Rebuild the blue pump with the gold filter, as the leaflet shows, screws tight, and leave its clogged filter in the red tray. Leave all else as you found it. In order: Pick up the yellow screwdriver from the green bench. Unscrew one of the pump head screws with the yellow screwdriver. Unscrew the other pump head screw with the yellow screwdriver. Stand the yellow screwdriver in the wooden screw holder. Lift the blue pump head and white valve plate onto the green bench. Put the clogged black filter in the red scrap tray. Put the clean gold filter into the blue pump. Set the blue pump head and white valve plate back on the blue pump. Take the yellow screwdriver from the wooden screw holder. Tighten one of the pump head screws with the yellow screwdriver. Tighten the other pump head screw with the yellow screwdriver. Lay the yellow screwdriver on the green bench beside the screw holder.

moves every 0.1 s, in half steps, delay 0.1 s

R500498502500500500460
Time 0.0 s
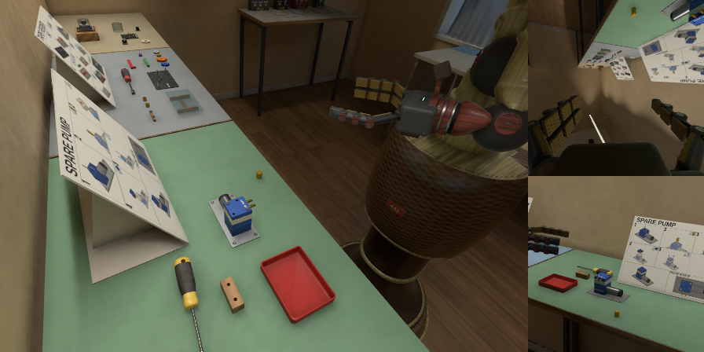C540 R547562391419513557443503418132e638472406

R496500500496500498460e498494498
R488504494490500494460
R476510484478498486500
R465518471468498477460
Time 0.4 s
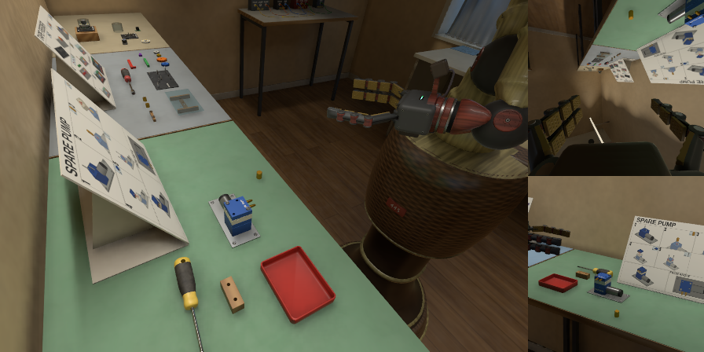C540 R545563389420520556443500418125e638470406

R457520463459498471460
R453522459457498469460
R453522459455498467460
R453522459455498467460
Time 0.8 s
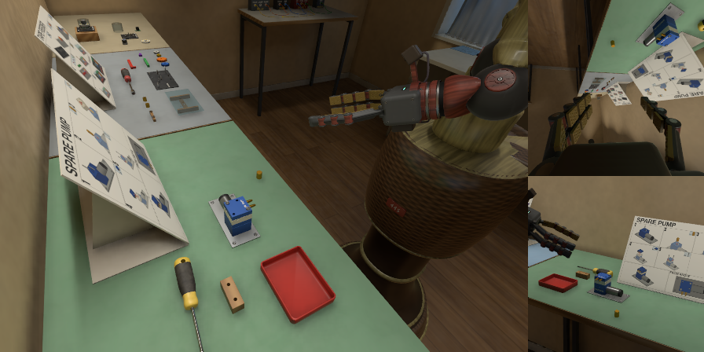C540 R535568381427551545442488419089e640466408

R451522457455498467469
R453522457455500467500
R451522457455502467500
R447522455457502469500
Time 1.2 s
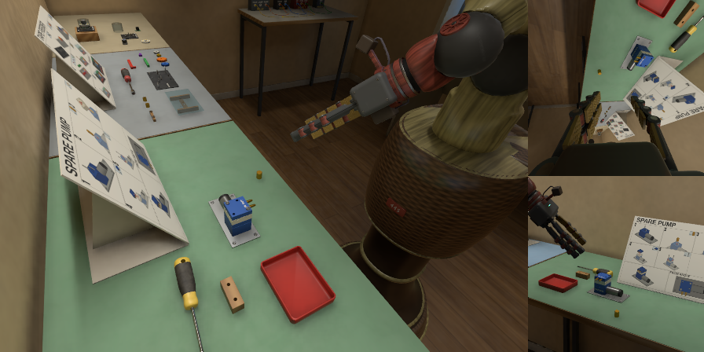C540 R525573372442577526438478425058e634460404

R439528451458504475500
R433534445460506479500
R427540439462508483500
R421542434462510485500
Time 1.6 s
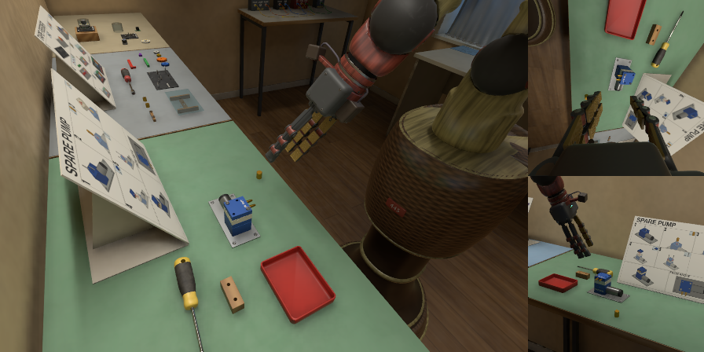C540 R512580360456589505430469435058e617457396

R421546434466510483500
R421548434470512481500
R421550434480514480500
R423552435490516476500
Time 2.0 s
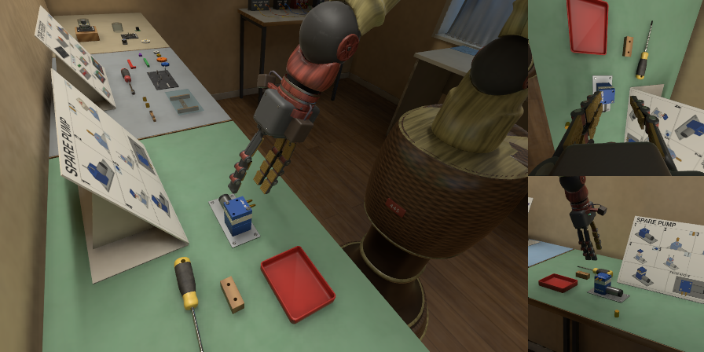C540 R495590346467594491421467448058e594463387

R429552437499516472500
R433550441503516472500
R435548445505514474500
R437546447506514476500
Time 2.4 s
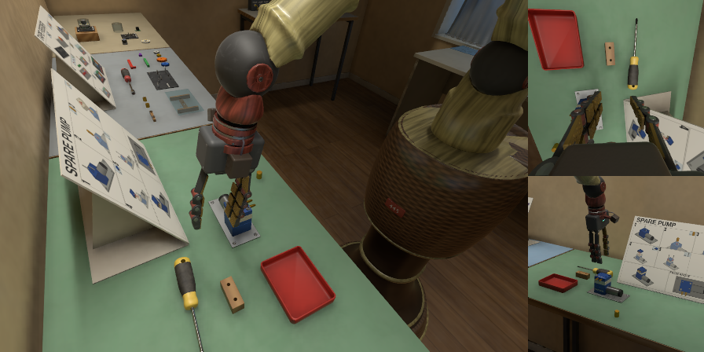C540 R480601334486599495411485457058e572478376

R441542451506514478500
R453532461506512482500
R471520473504508488500
R488508488
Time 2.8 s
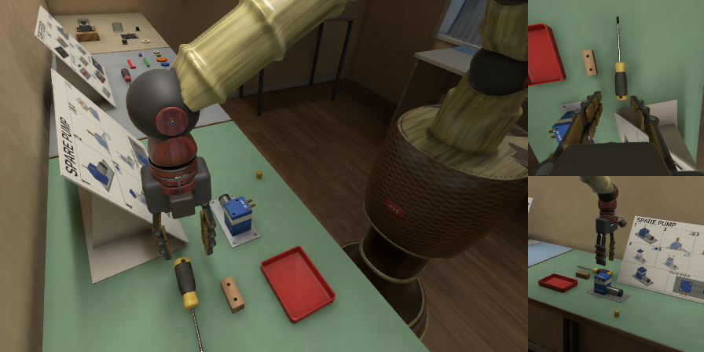C540 R470608325500600500407500464058e557495367

Re492544498
R502494502
hold
hold
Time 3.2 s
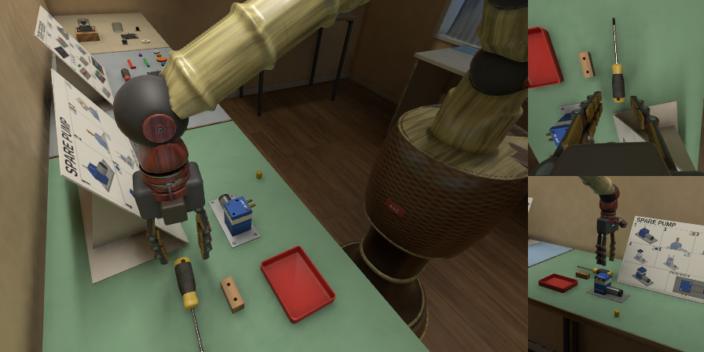C540 R469608325500600500406500465058e556496367

Re494534498
hold
Re494528500
hold
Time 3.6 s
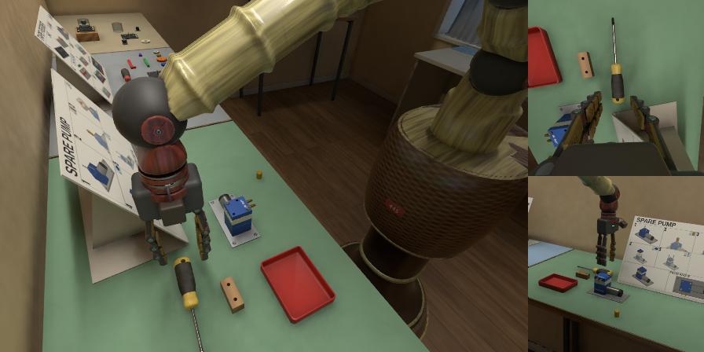C540 R469609324500600500406500465058e557498367

hold
hold
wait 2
R504492504
hold
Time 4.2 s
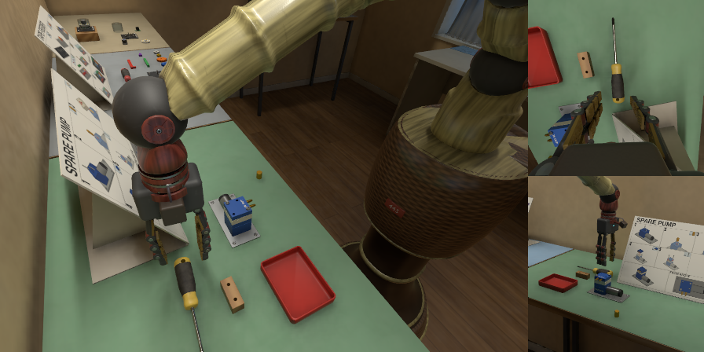C540 R469608324500600500406500465058e557498367

hold
hold
hold
hold
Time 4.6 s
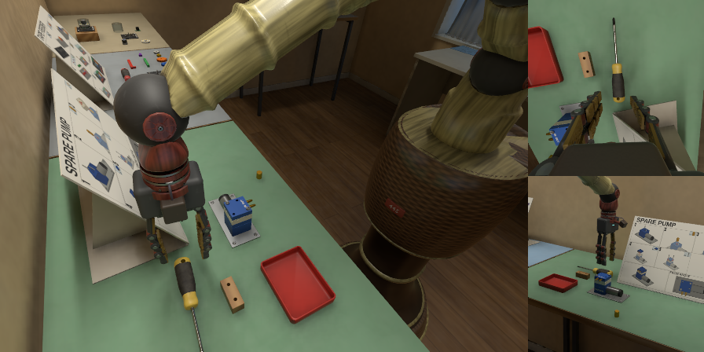C540 R469608325500600500406500465058e557497367

hold
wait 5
R500508498
R498522494500498500500
R498544492500496498500
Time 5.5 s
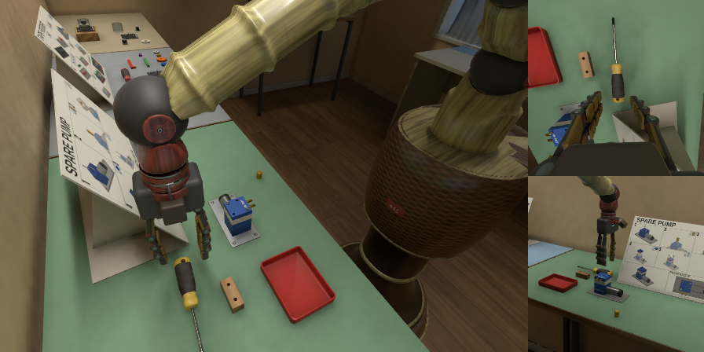C540 R469610324500600500407500464058e556499367

R496556492
R498558496500498500500
R500546498
R502526502
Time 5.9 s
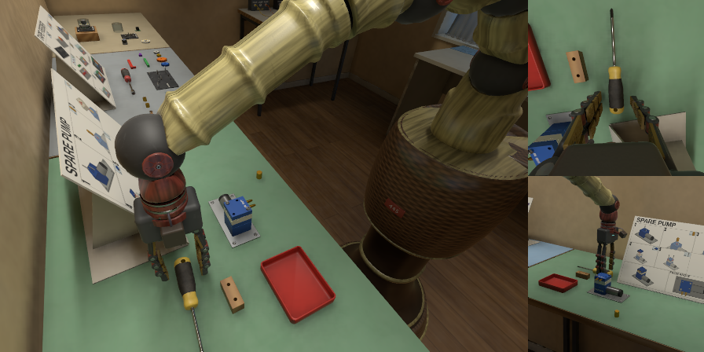C540 R468622323501600501407501463058e553507365

R502512502
hold
R502500502
hold
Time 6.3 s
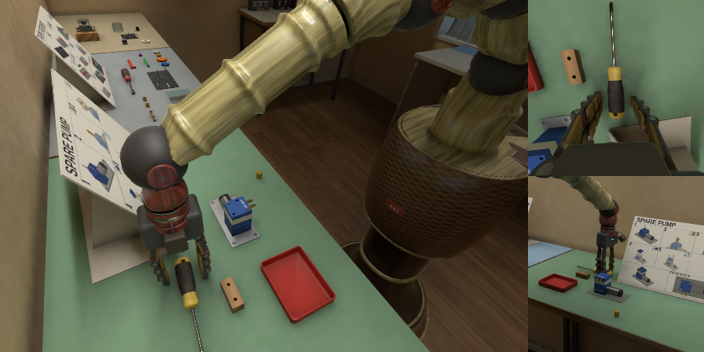C540 R468624323500600500407500463058e553508365

hold
R502496502498500500469
hold
hold
hold
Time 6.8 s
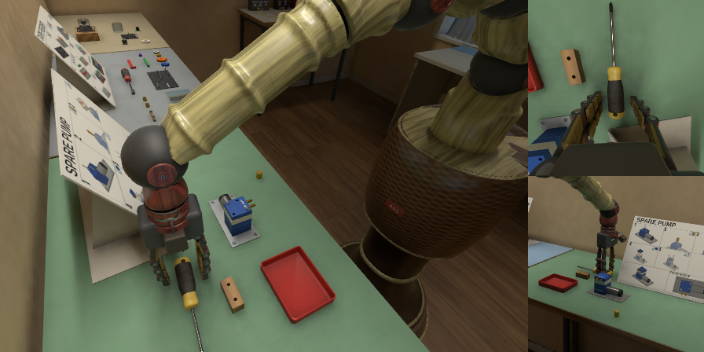C540 R468624323500600500407500463058e553507365

hold
hold
hold
hold
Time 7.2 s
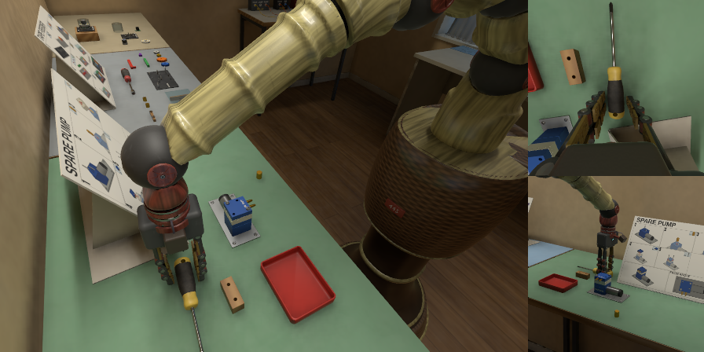C540 R468624323500600500407500463035e553508365

hold
hold
hold
R502496502500500500494
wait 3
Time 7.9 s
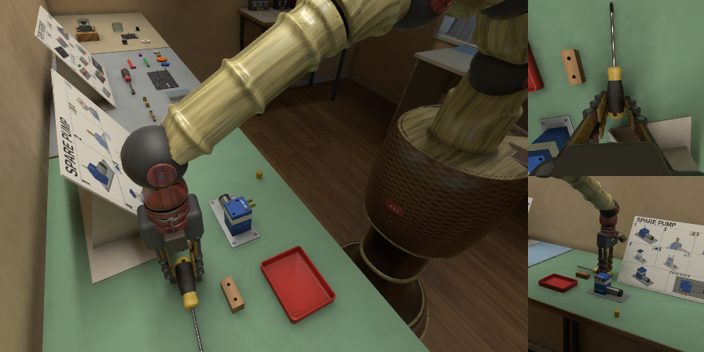C540 R468624323501600500407500463032e553508365

hold
hold
hold
R504472498512494506500e506506480
R508448494526486512500e521494464
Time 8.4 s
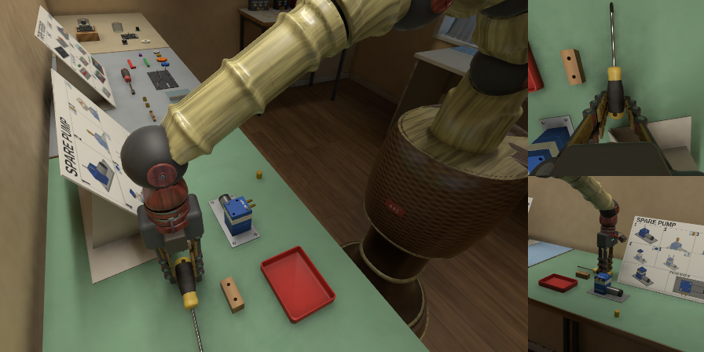C540 R468624323500600500407500463032e554507364

R510430488532482517500e529486457
R512430488534484517500e527488459
R512434492532484517500
R510438494532484517500
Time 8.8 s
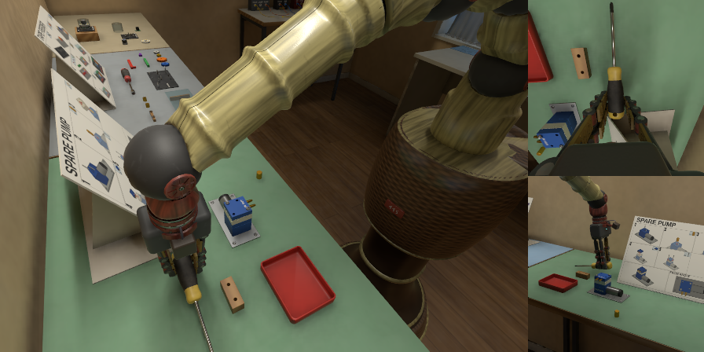C540 R470612321488597521412500452032e561501357

R510442494530484517500
R510444492530484519500
R510448492530484521500
R510452494530484521500
